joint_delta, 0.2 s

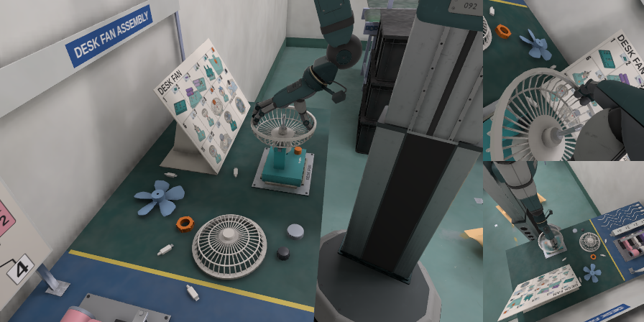R joints 74 69 132 -60 -12, 167 -335 157, -11 -7 -99, 43 -90 2, 96, tips 18 -18 118, 21 128 108, 4 127 110. Torso joints 939. Base. Camera 819 -56 608, -65 -43 -63, -52 85 -4

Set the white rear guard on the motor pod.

R501498501501500500t508460460i509519481m489529476 B500500500
